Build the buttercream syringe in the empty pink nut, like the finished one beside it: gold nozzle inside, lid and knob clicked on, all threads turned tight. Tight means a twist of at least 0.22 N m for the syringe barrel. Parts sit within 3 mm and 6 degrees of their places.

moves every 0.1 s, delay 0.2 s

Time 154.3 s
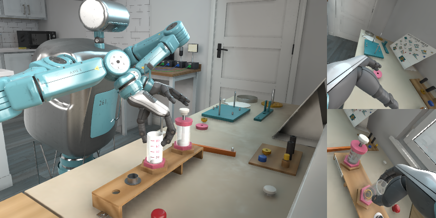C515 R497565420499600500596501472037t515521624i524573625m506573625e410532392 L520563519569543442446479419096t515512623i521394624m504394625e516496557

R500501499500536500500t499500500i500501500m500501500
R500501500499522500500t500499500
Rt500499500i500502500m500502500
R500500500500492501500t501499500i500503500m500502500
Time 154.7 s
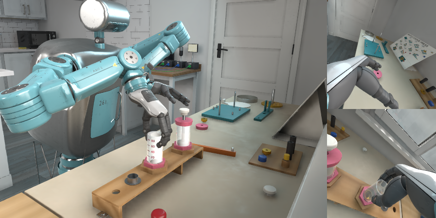C515 R497565420500600501564500423040t514519624i524573625m506573625e425536393 L520563519569543442446479419096t515512623i521394624m504394625e516496557

R500500500500478501500t501496500i500505500m500505500
R500501499500465500500t501495500
R500501500501455500500t500496500
R500500500501451500500t500499500
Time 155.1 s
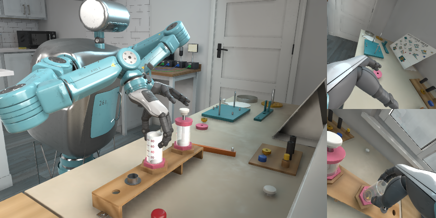C515 R497565420499600500577501436046t515516624i524577625m507577625e424536393 L520563519569543442446479419096t515512623i521394624m504394625e516496557

R500499500500450499500
R501499500500450499500
R501499500501450500500e498497500
R500500500501450500500
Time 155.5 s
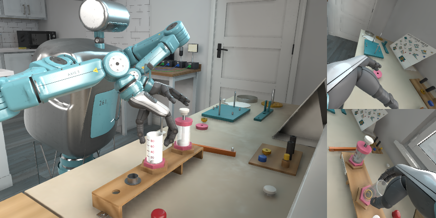C515 R497565420499600499600501502050t515514624i524579625m507579625e408533392 L520563519569543442446479419096t515512623i521394624m504394625e516496557

R500499500500450499500
R500500501500449499500
R500500501500449500500
R500501501500450500500
